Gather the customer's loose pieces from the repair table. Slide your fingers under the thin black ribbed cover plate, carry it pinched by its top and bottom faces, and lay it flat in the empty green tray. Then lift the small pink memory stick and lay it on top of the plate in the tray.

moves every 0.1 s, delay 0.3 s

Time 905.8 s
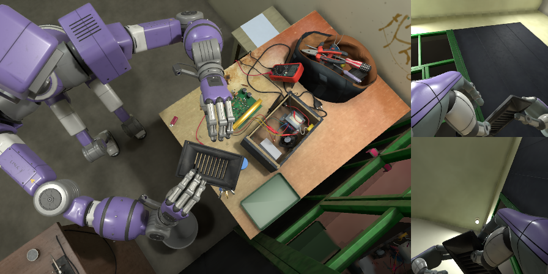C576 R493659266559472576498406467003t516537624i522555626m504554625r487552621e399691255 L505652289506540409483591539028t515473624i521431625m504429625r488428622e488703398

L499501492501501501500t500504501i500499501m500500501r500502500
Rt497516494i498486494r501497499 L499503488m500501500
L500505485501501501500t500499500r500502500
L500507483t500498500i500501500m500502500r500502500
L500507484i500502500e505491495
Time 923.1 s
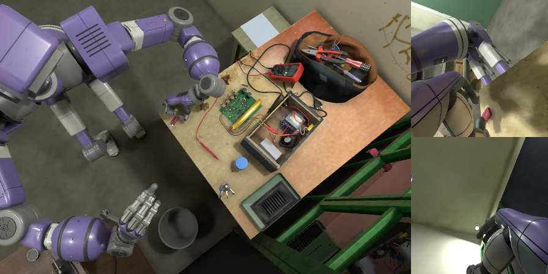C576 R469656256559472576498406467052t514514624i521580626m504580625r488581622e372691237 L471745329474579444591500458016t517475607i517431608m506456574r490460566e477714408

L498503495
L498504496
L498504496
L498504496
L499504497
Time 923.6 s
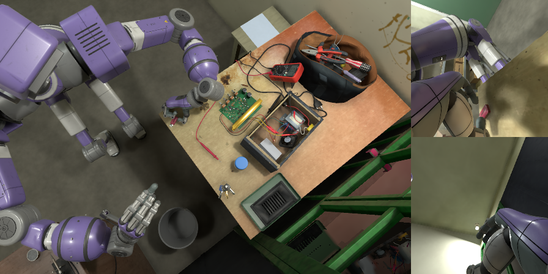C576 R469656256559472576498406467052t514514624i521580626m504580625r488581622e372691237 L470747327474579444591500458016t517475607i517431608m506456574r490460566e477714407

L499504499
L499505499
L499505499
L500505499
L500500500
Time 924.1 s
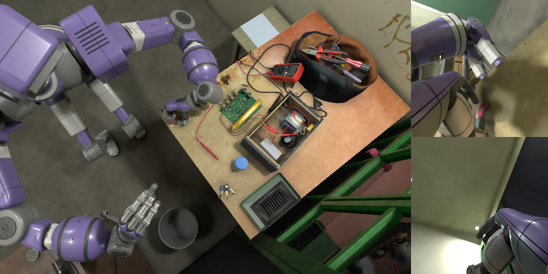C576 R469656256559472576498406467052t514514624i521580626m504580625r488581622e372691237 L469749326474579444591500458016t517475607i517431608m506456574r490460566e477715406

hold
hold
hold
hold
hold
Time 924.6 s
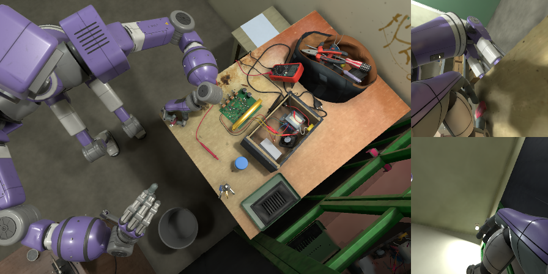C576 R469656256559472576498406467052t514514624i521580626m504580625r488581622e372691237 L469750325474579444591500458016t517475607i517431608m506456574r490460566e477716406

Lt501496500i500504500
Lt501495500i501505500
Li501505500
Li500505500
Li500505500
Lt500498500i500505500
Lt500497500i501505500
Lt500496500i501505500
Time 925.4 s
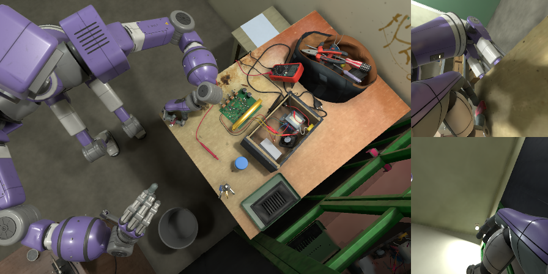C576 R468656256559472576498406467052t514514624i521580626m504580625r488581622e372691237 L469750325474579444591500458008t517470607i518438608m506456574r490460566e477715406

Lt500500499i500502499
L501501500t501497497i501504497m500500498r500500498
Lt501496497i501505497m500500497r500500497
Li501504498m500500497r500500497
Lt500497499i501505498m500500497r500500497
Lm500500497r500500497
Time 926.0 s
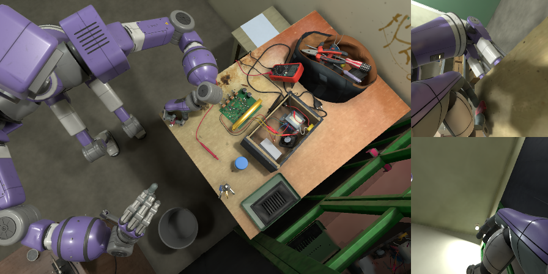C576 R469656256559472576498406467052t514514624i521580626m504580625r488581622e372691237 L469750326474579444591501458005t518468606i518440608m506456573r490460565e477715406

Lt500496499i501506498m500500497r500500497
L500500500t500496498i501506497m500500497r500499497
L500497500m500500497r500499497
L501492499500499500500m500500497
L503484495500497499500t499498499i500504498r500499498
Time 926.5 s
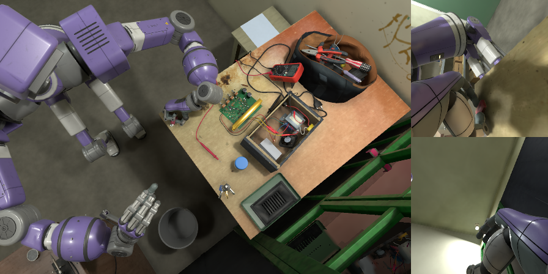C576 R468656256559472576498406467052t514514624i521580626m504580625r488581622e372691237 L469750326474579444591500458004t518467606i519440608m506456568r490460560e477715406

L508477489500493499500t499500499m500499500r500499500
L515473480501489500500r500500501
L522472474501485501500m500500502r500500502
L528473469501482501500t500499500r500500502
L531477468501482501500t500498500
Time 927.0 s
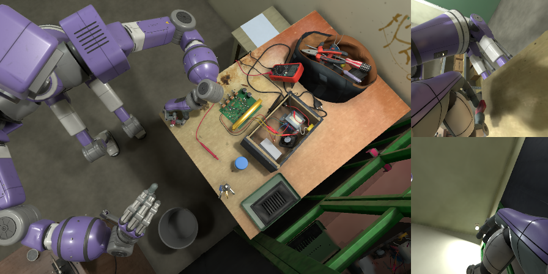C576 R468655256559472576498406467052t514514624i521580626m504580625r488581622e372691237 L472742322479579443593500464005t518468606i518440608m506456565r490458557e481712404

L534480467502482501500t500497499i501505498
L537483465502481501500m500500499r500500499
L538486465501481501500t500496498i501506497m500499498r500499498
L538489466501481501500r500499497
L538491466502481501500m500499498
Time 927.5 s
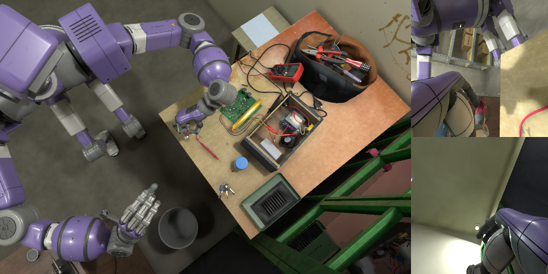C576 R469656256559472576498406467052t514514624i521580626m504580625r488581622e372691237 L488730306495581442600502495004t518468606i518440608m506456566r490458559e490707393

L539492466502481500500
L540495466501481500500
L540498467501481500500
L539500468501481499500
L539502468501481499500
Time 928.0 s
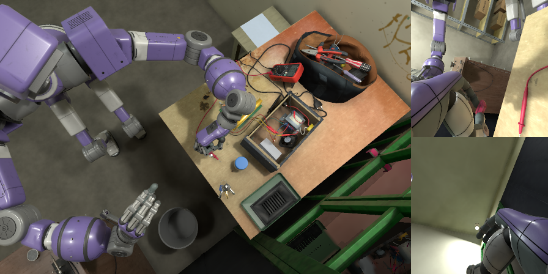C576 R469656256559472576498406467052t514514624i521580626m504580625r488581622e372691237 L509724288513583446596504529005t518467606i518440608m506455564r490457556e494708375

L539504468501481499500
L538506469501481498500
L537509470501481498500
L537511471500480497500
L536514472500481497500
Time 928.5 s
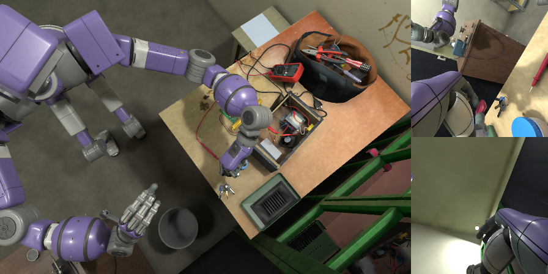C576 R469656256559472576498406467052t514514624i521580626m504580625r488581622e372691237 L530725272529585455581503559005t518467606i518440608m506455563r490457556e496706358

L535516474500481496500
L533518476499482496500
L531520477499482496500
L529523478498482495500
L525524481498484495500
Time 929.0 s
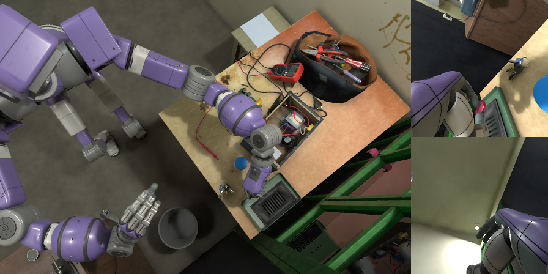C576 R469656256559472576498406467052t514514624i521580626m504580625r488581622e372691237 L551732257547583470554500584005t518467606i518440608m506455563r490457556e494703341

L518523487499488496500
L512520491499492497500
L505517496
L501514499m500500499
L500509500t500499499i501505497
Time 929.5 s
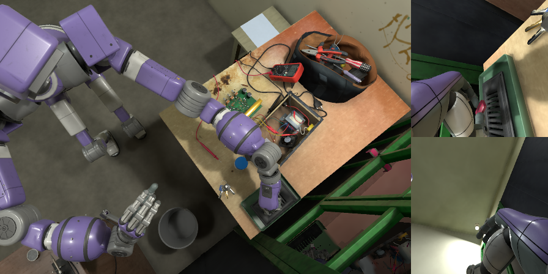C576 R469656256559472576498406467052t514514624i521580626m504580625r488581622e372691237 L563741249557579480532500595005t518467606i518440608m506455563r490457556e490699327

L500505499i501504498m500501501r500501501
Lt499500500m500501503r500501502
Lm500501504r500501503
hold
hold
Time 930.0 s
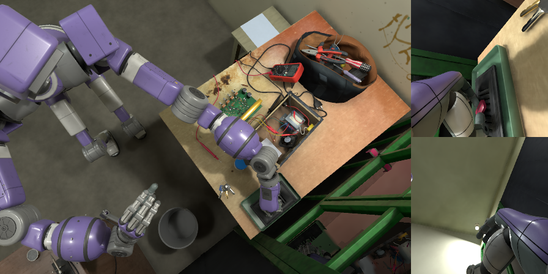C576 R469656256559472576498406467052t514514624i521580626m504580625r488581622e372691237 L564746248559579481530500595005t518468606i518440608m506455564r490458557e488698324

Li500502498
Li500501500
Lt500501500i500499500m500500499r500500499
Lt500502500i500499500
Lt500503500i500498500
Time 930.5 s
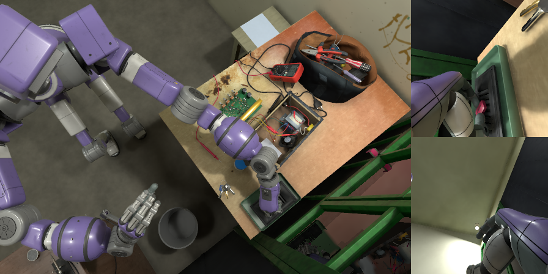C576 R469656256559472576498406467052t514514624i521580626m504580625r488581622e372691237 L564746248559579481531500595005t517468607i518440608m506456567r490458559e488698324

Lt500503500i500497500
Lt500505501i499493500m500500502r500500502
Lt500503500m500500505r500501505
Lm500500506r500501505
Lm500500505r500501504
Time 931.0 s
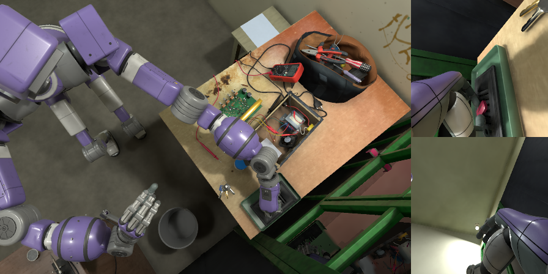C576 R469656256559472576498406467052t514514624i521580626m504580625r488581622e372691237 L564746248559579481531500595010t517472607i518437608m506456566r490458558e488698324

L500499500t500501499i500499499m500500503r500500503
L500496500m500500502r500500502
L499491501t499503500i499497500
L498484502
L495478505t499503500i499496500
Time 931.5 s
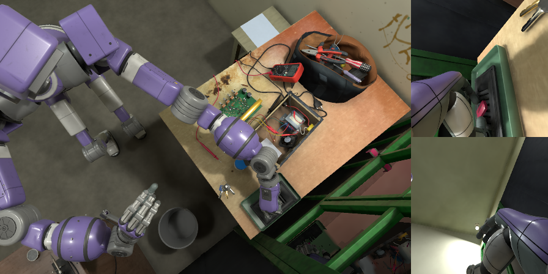C576 R469656256559472576498406467052t514514624i521580626m504580625r488581622e372691237 L564745248559579481531500595016t517475606i517431607m506456573r490459565e488698325

L489473511t500503500i500497500e512511534
L483470517t500503500i500497500e513511542
L478468521500500500500t500503500i500498500
L477467522t500503500i500497500
L477467522
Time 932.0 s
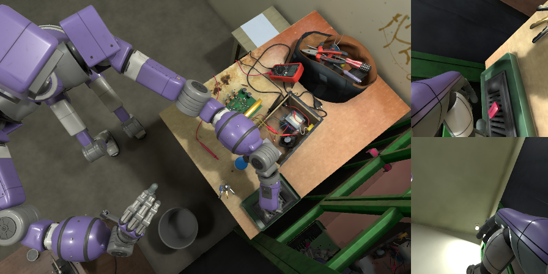C576 R469656256559472576498406467052t514514624i521580626m504580625r488581622e372691237 L561735252559578481530500595023t516479606i517427608m506456574r490460566e493703339

L480470520t499502500
L485477515
L490485510t500501500
hold
L499498501i499499500
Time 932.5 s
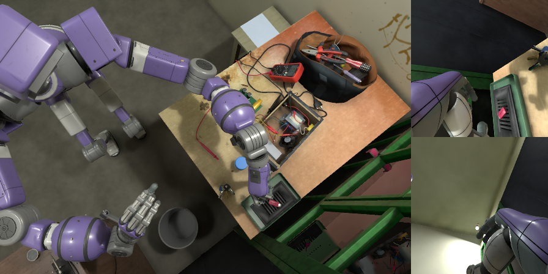C576 R468655256559472576498406467052t514514624i521580626m504580625r488581622e372691237 L549719262560578481530500595028t516483607i517424608m506456574r490460566e497703355

hold
hold
hold
hold
hold
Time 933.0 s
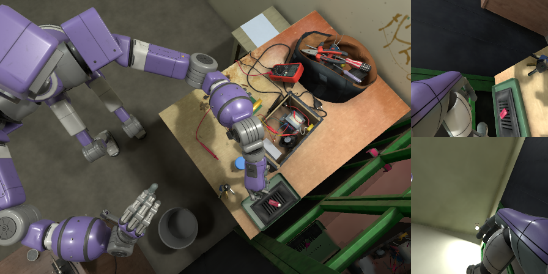C576 R469656256559472576498406467052t514514624i521580626m504580625r488581622e372691237 L548716264559578481530500595029t516483607i516423608m506456574r490460566e497703356

hold
hold
hold
hold
hold
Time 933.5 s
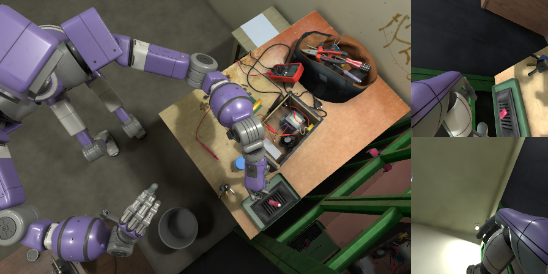C576 R469656256559472576498406467052t514514624i521580626m504580625r488581622e372691237 L548716264559578481530500595029t516483607i516423608m506456574r490460566e497703356

done
